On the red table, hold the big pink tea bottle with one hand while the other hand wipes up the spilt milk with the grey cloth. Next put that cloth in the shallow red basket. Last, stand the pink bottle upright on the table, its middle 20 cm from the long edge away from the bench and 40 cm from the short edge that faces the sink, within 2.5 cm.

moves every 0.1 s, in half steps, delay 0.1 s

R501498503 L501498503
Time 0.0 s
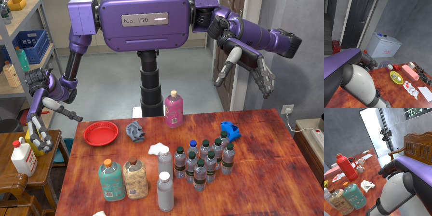C539 R379723489576553462458494409168t526482716i537682718m507683719r478684713l451681680e329773637 L576675498474548416404496527168t526519716i537318718m507317719r478316713l451319680e660687613

R499498502
L499498504
L499500504
R499500504e506492494 Le494502498
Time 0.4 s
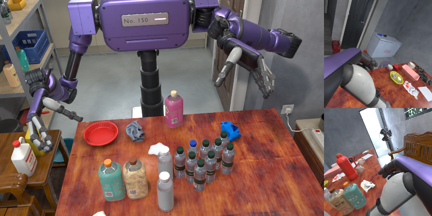C539 R379723489576553462458494409168t526482716i537682718m507683719r478684713l451681680e329773637 L576676498474548416404496527168t526519716i537318718m507317719r478316713l451319680e660687613

Re509488499 Le496498501
Re511486500 Le496496501
Re510486497 Le496498501
Re510484497 Le494496500
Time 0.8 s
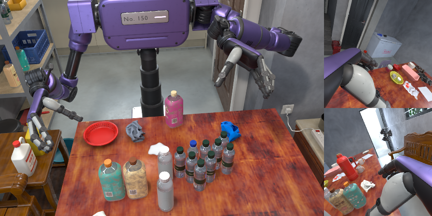C539 R379723489576553462459494409168t526482716i537682718m507683719r478684713l451681680e330771639 L576676498474548416404496527168t526519716i537318718m507317719r478316713l451319680e661685614

R499498502e511482500 Le496494501
Re513480500 Le495492502
Re512478502 Le495490502
Re514478503 Le495490502
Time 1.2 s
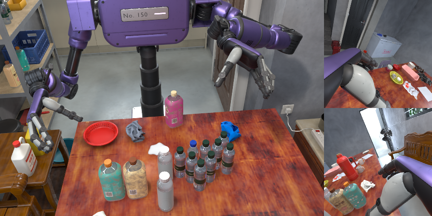C539 R379723489576553462459494409168t526482716i537682718m507683719r478684713l451681680e331768642 L576676498474547416404496527168t526519716i537318718m507317719r478316713l451319680e661682616

Re514476503 Le495488502
Re513474505 Le494486504
Re515470505 Le494484504
Re515468505 Le494482504
